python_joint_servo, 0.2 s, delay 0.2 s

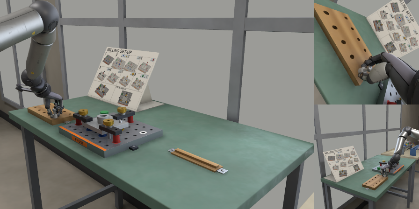R joints 117 22 32 106 54 46 -62, 533 -104 37, 0 0 -100, 97 -26 0, 13, tips 13 26 104, 20 52 105, 5 52 105, -8 34 50. Torso joints 757. Base. Camera -479 -826 421, 93 25 -28, 27 -96 0
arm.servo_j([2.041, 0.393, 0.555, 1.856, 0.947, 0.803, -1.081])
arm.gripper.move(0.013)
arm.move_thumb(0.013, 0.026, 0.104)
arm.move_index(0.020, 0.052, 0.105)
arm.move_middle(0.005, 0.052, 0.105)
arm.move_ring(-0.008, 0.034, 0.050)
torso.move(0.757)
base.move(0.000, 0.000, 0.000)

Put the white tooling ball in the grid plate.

arm.servo_j([2.170, 0.442, 0.559, 1.916, 1.066, 0.811, -1.188])
arm.gripper.move(0.000)
arm.move_thumb(0.014, 0.037, 0.101)
arm.move_index(0.019, 0.046, 0.103)
arm.move_middle(0.005, 0.048, 0.103)
arm.move_ring(-0.008, 0.035, 0.048)
